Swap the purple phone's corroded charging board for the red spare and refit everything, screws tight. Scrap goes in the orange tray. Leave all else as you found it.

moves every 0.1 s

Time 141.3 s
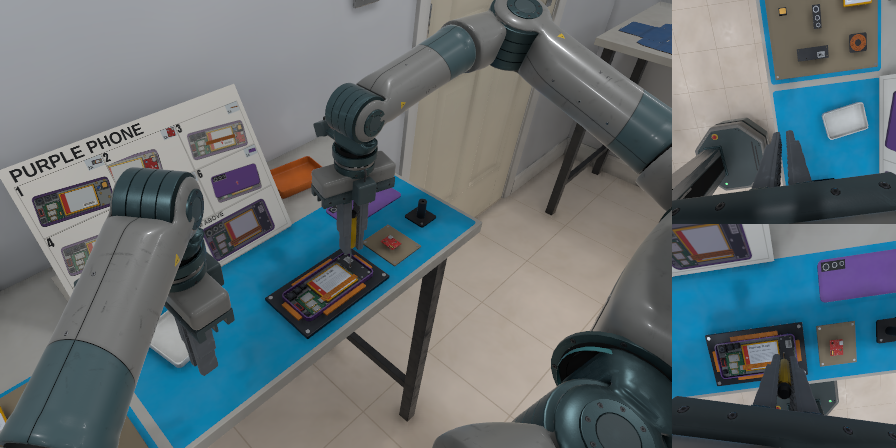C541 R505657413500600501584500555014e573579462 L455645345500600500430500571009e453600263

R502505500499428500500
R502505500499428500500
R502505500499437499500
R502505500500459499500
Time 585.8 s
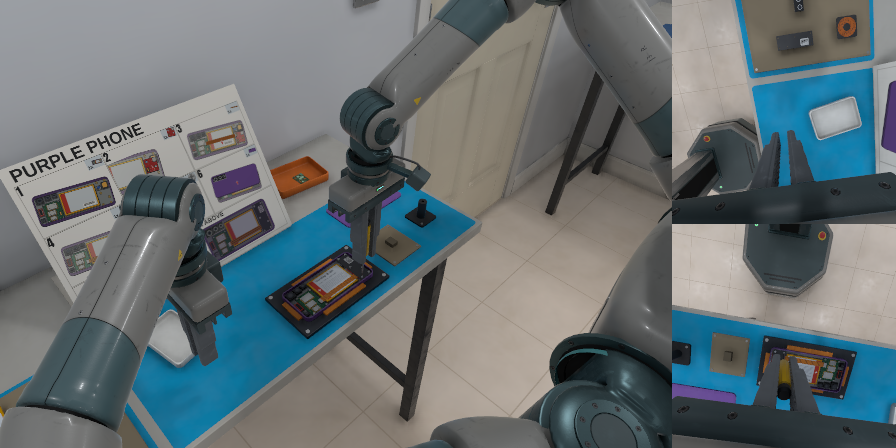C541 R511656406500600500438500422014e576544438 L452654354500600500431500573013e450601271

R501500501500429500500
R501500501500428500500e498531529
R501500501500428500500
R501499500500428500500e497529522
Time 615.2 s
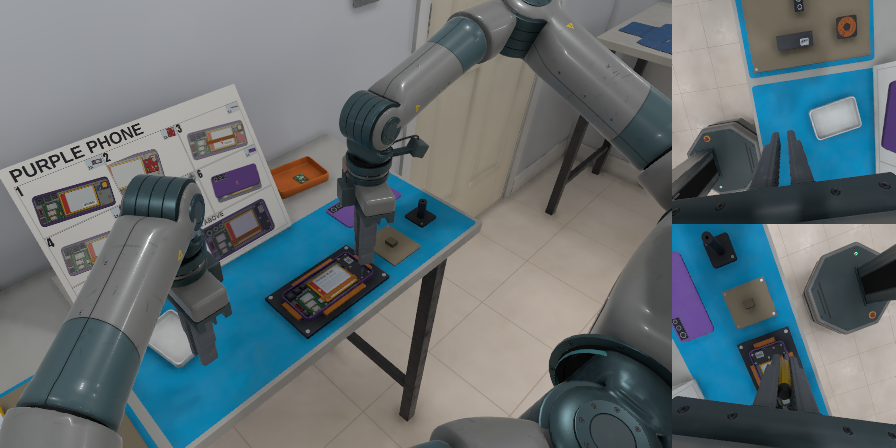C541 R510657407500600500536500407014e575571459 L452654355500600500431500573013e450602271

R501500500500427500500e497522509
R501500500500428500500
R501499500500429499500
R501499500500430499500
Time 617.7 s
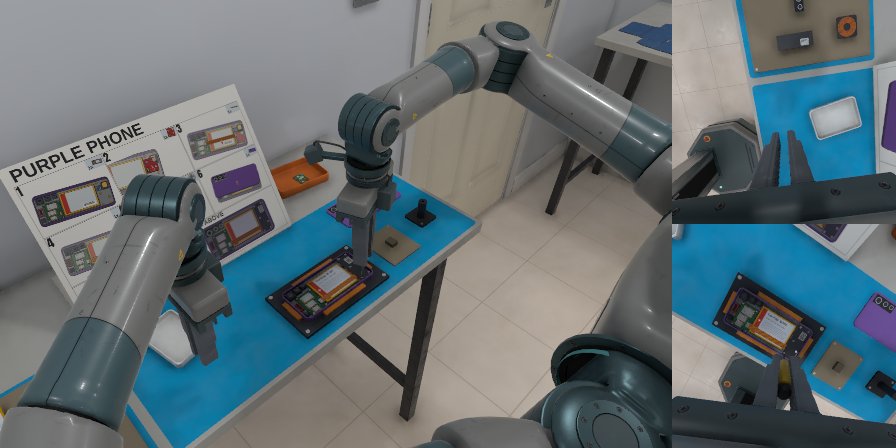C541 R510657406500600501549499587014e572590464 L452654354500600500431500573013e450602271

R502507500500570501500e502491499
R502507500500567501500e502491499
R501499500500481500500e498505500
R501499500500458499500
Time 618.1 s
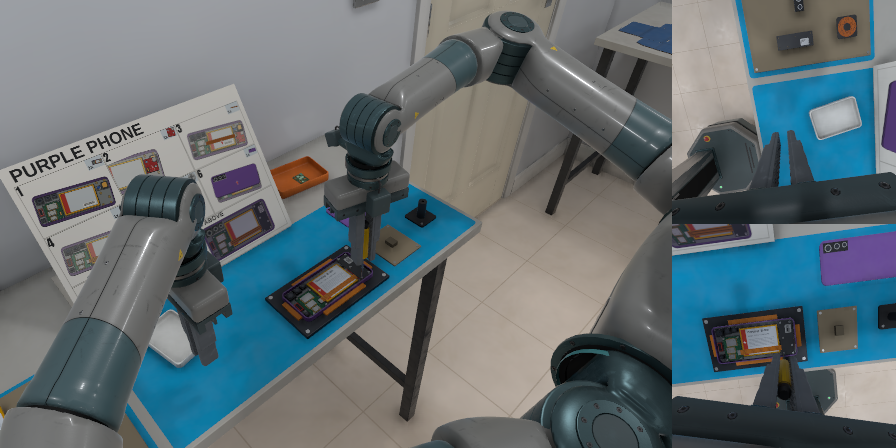C541 R510657406500600501584500554014e572586464 L452654354500600500431500573013e450602271

hold
hold
hold
R501503500500500501500
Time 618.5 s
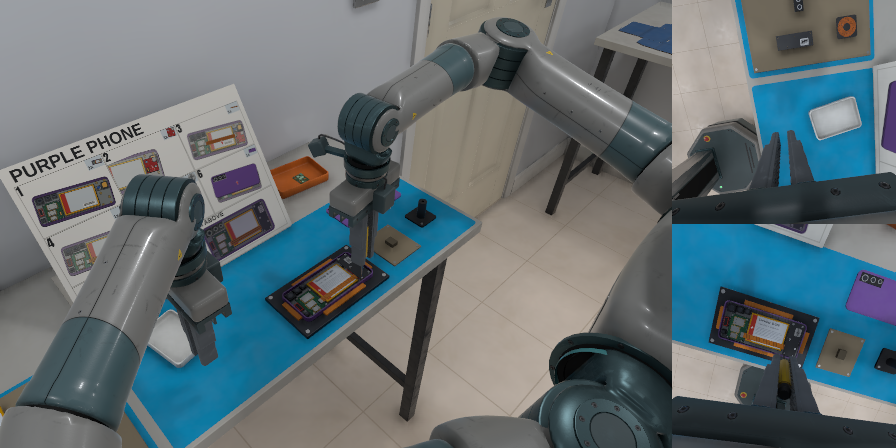C541 R510657406500600501561499579014e572588464 L452654354500600500431500573013e450601271

R501506500499504501500
R501507500499525501500
R501507500499548501500
R501507500500565500500e502492499
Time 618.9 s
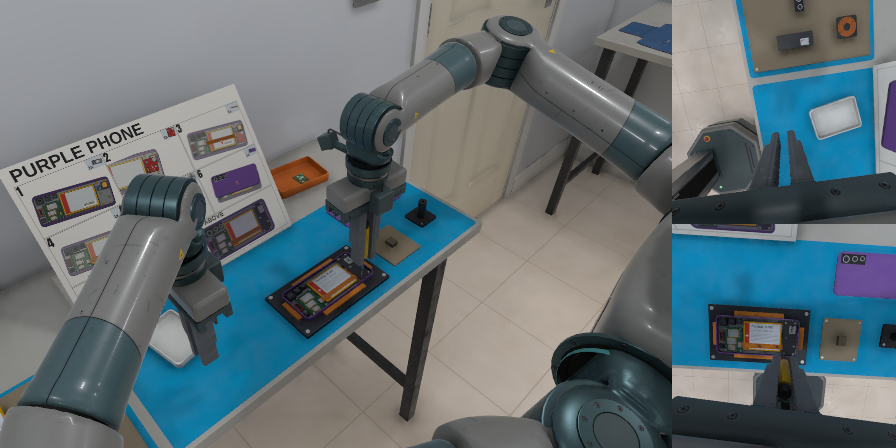C541 R510657407500600500584500554014e572588464 L452654354500600500431500573013e450601271

R501507500499571500500e502490498
R501507500499573500500e501490497
R502507500500574501500e502489498
R502507500500574501500e502488497
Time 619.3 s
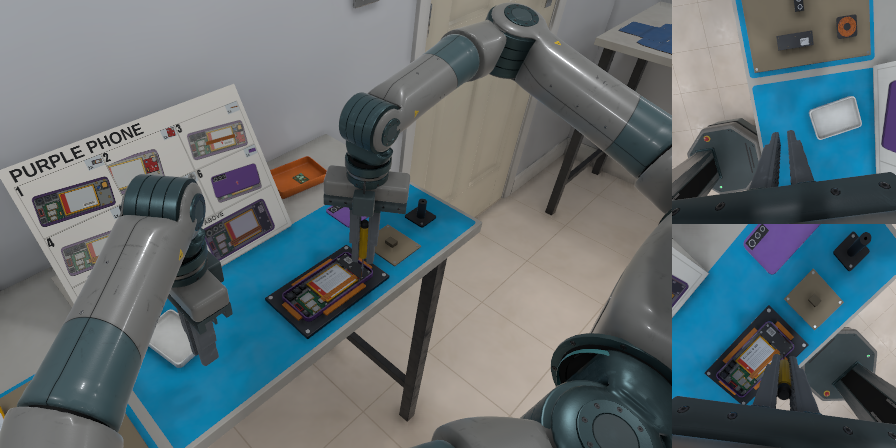C541 R510657407500600500596500472014e573582463 L452654354500600500431500573013e450602271

R501507500500570501500e501488496
R501507500500549500500e500493497
R501507500500526500500
hold
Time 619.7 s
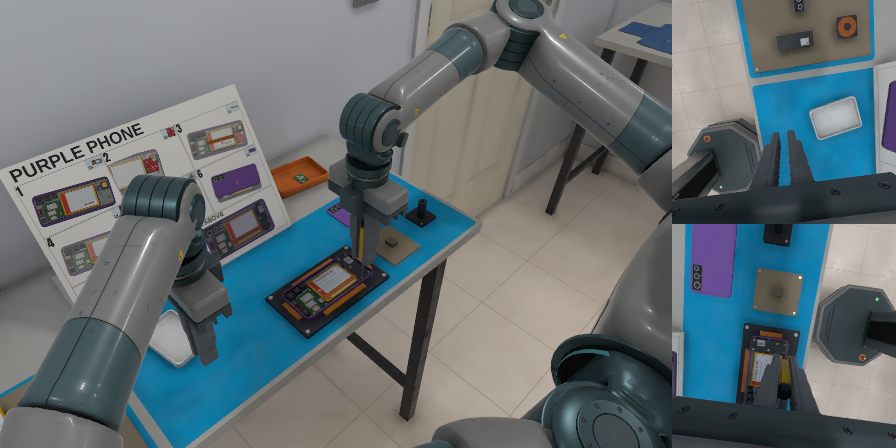C541 R510657406500600501569500427014e574578462 L452654354500600500431500573013e450602271

hold
hold
R501503500499500500500
R501500500499498500500
R501499500500497500500
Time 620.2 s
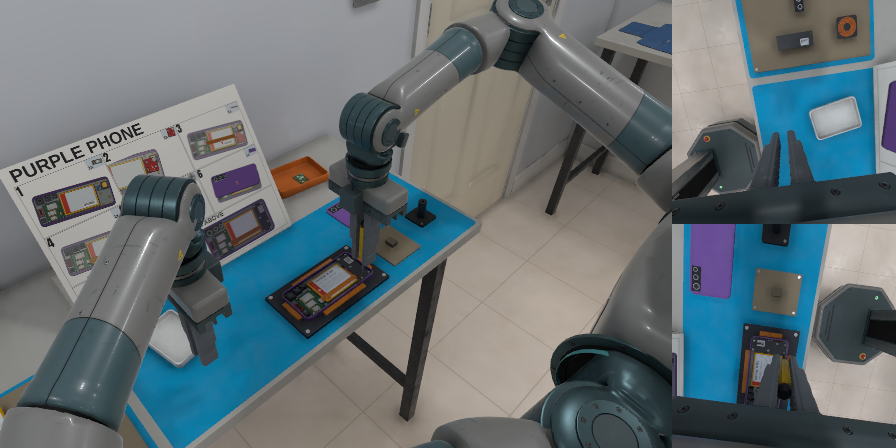C541 R510657407500600500569500428014e574578462 L452654355500600500431500573013e450602271

R501498500500496501500
R501498500500495501500
R501497500500494501500
R501496500500495500500
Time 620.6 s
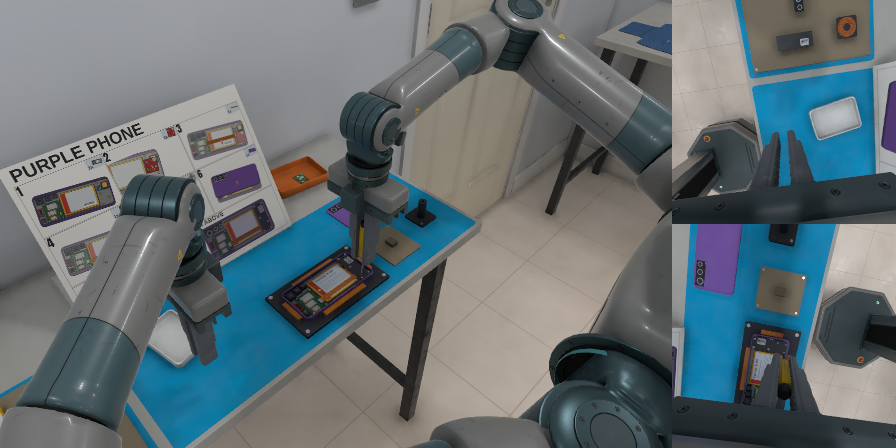C541 R510657406500600500573500432014e574578462 L452654354500600500431500573013e450602271

R501494501500495500500
R500494502500482500500
R499494504500466500500
R497496508500451500500
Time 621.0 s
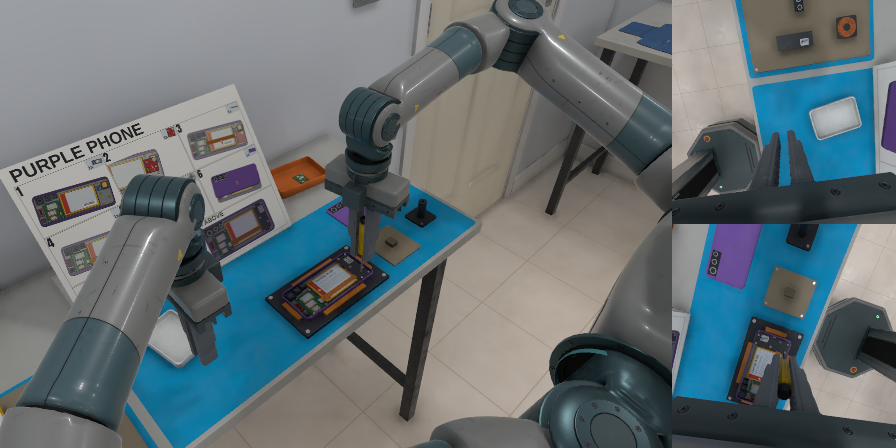C541 R510655407500600500585500448014e574579463 L452654354500600500431500573013e450601271

R495496512500443500500e499515505
R493498515500438500500e499516505
R491498517500436500500e499516505
R491499517501436500500e499517505
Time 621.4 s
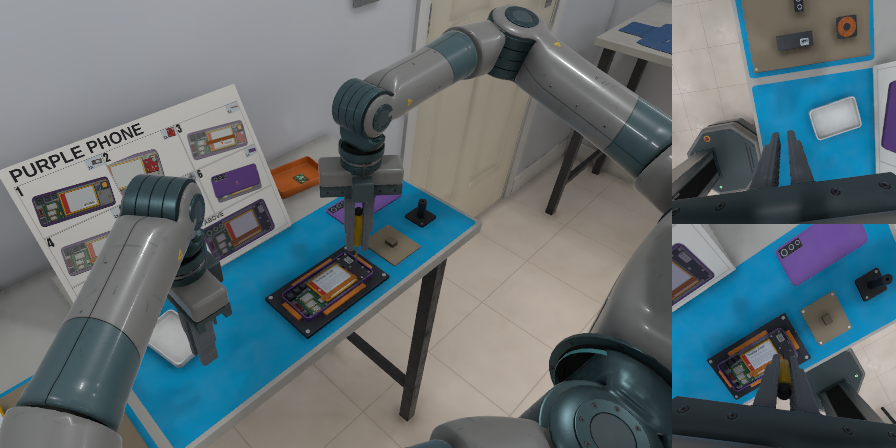C541 R507655412500600500599500517014e574584465 L452654355500600500431500573013e450602271

R490499518501436500500e498517504
R492500517501436500500e498516503
R492501515500436500500e499514503
R494502512500435500500
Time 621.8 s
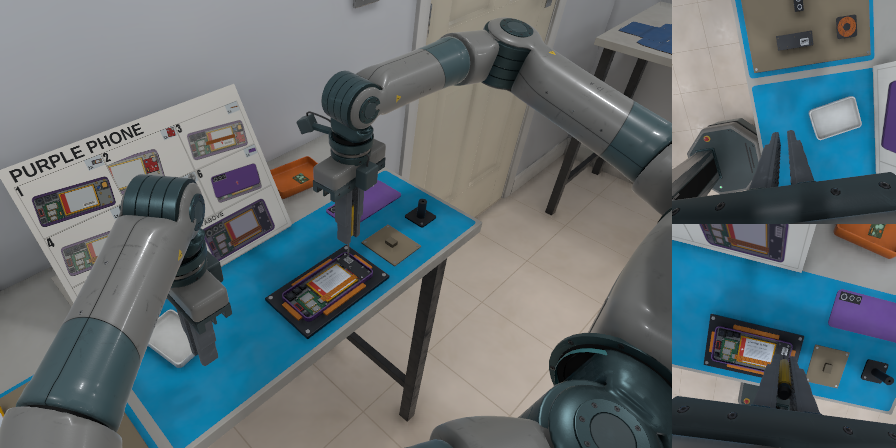C541 R504655418500600500559500581014e574590466 L452654355500600500431500573013e450602271

R495502509500434501500
R498501506501448501500
R500501503501469501500
hold
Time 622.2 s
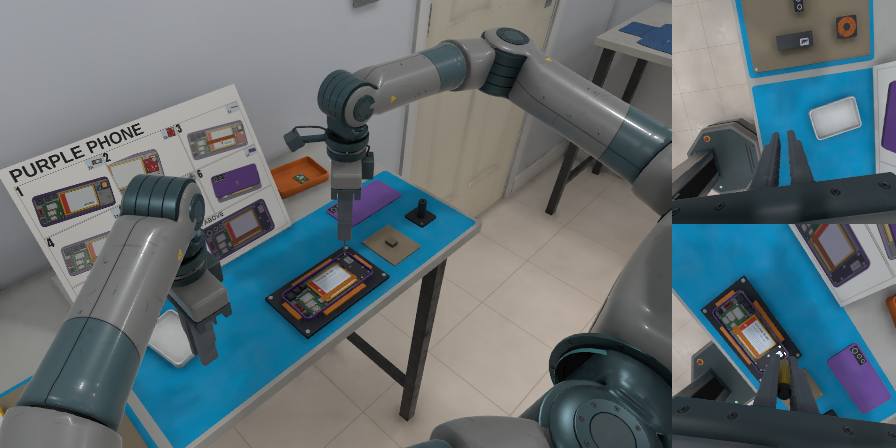C541 R502656420500600500498500600014e574593467 L452654355500600500431500573013e450602271

R501499500500497500500
hold
hold
hold
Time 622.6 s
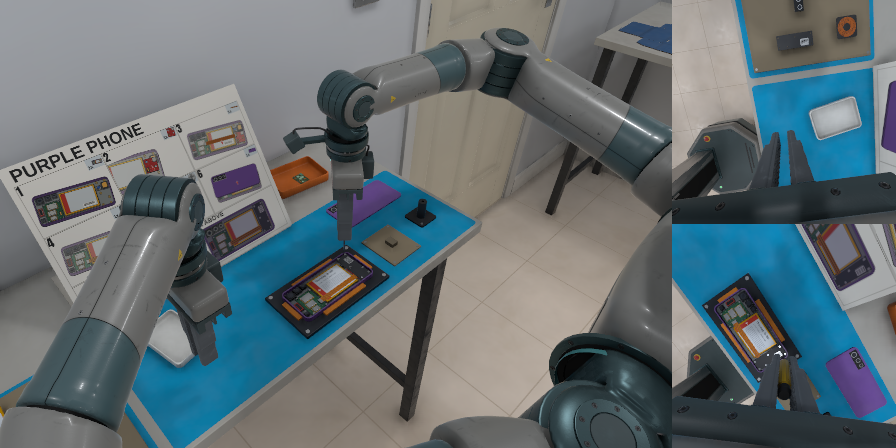C541 R502656420500600500496500600014e574594467 L452654355500600500431500573013e450602271

R503501501500501500500
R503504501
R503506501500501500500
R502507501500505500500
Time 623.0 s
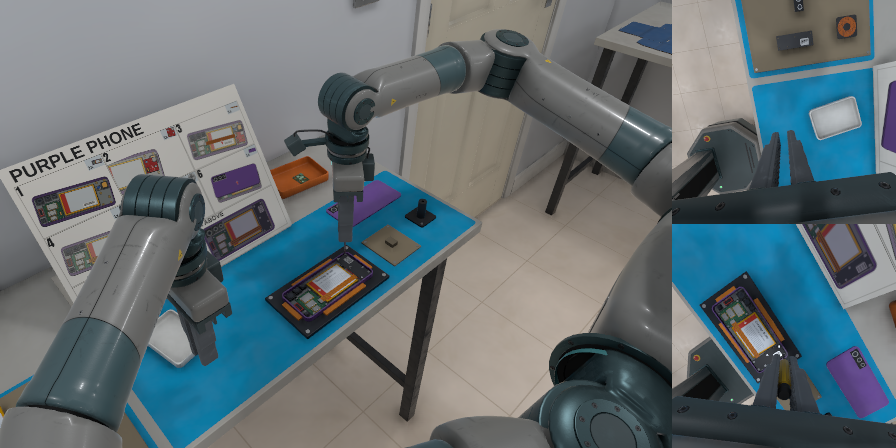C541 R503657421500600500497500600014e574594467 L452654355500600500431500573013e450602271

R502505500500524500500
R502505500500547500500
R502505500500563500500
R502505501499569500500e501493499
